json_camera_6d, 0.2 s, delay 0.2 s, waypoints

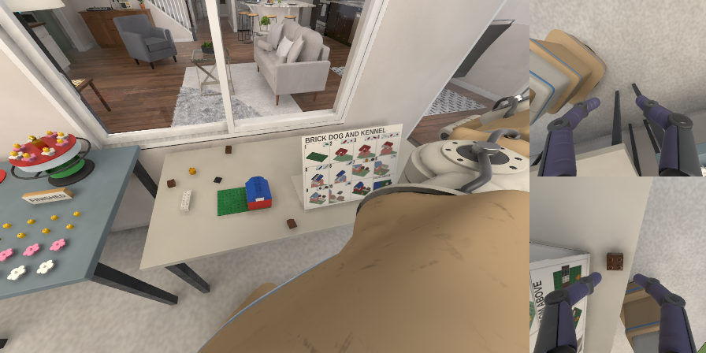R 575 75 703, 0 66 75, 34 70 -62, 46, tips 0 -32 146, 0 30 147. L -428 428 304, 0 67 74, -100 -6 6, 51, tips 0 34 146, 0 -33 146. Base. Head -42 48. Camera 645, 0 -67 -75
{"right": {"position": [0.575, 0.075, 0.703], "rotation": [0.941, -0.251, 0.225, 0.338, 0.705, -0.624], "gripper": 0.046, "thumb": [0.000, -0.032, 0.146], "index": [0.000, 0.030, 0.147]}, "left": {"position": [-0.428, 0.428, 0.304], "rotation": [-0.083, 0.740, -0.668, -0.997, -0.061, 0.056], "gripper": 0.051, "thumb": [0.000, 0.034, 0.146], "index": [0.000, -0.033, 0.146]}, "base": [0.000, 0.000, 0.000], "head": [-0.734, 0.839]}

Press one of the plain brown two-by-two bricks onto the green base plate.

{"right": {"position": [0.580, 0.078, 0.714], "rotation": [0.941, -0.252, 0.226, 0.338, 0.705, -0.624], "gripper": 0.045, "thumb": [0.000, -0.031, 0.147], "index": [0.000, 0.031, 0.147]}, "left": {"position": [-0.428, 0.429, 0.303], "rotation": [-0.071, 0.747, -0.661, -0.997, -0.055, 0.045], "gripper": 0.051, "thumb": [0.000, 0.034, 0.145], "index": [0.000, -0.033, 0.146]}, "base": [0.000, 0.000, 0.000], "head": [-0.729, 0.839]}
